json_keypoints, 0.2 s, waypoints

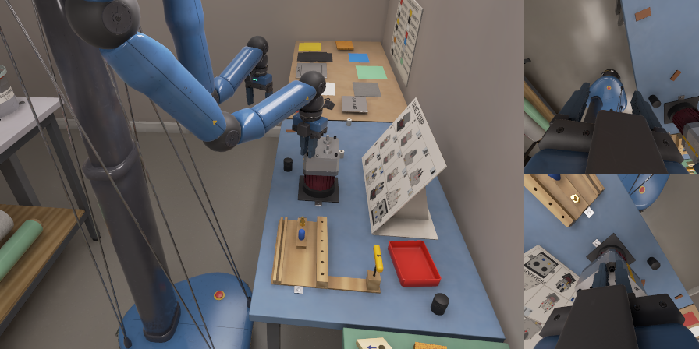R 432 168 1008, -1 0 -100, -86 51 1, 16. L 239 516 1003, 0 0 -100, 88 -47 0, 77. Base. Camera 413 -842 1650, -10 80 -59, 99 11 -3
{"right": {"points": [433.0, 168.2, 1128.4, 447.7, 159.2, 1008.2, 416.4, 177.6, 1008.5]}, "left": {"points": [239.3, 516.1, 1123.1, 282.1, 492.9, 1003.1, 196.2, 538.6, 1003.1]}, "base": [0.0, 0.0, 0.000]}

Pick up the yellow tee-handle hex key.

{"right": {"points": [433.5, 166.8, 1139.6, 451.3, 156.0, 1019.4, 413.9, 178.0, 1019.7]}, "base": [0.0, 0.1, 0.000]}
